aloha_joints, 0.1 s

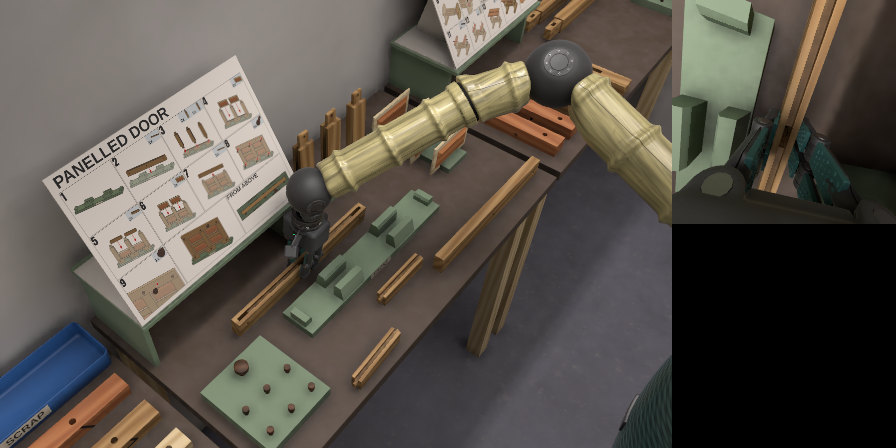R joints 110 19 54 84 -72 -62 -31, 866 -33 41, 11 -1 -99, 99 -6 11, 22. Torso joints 561. Camera 285 661 1187, 38 -54 -75, -81 -58 0
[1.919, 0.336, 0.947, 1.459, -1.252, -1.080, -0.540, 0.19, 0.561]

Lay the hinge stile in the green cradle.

[1.959, 0.360, 0.964, 1.488, -1.232, -1.122, -0.545, 0.00, 0.562]
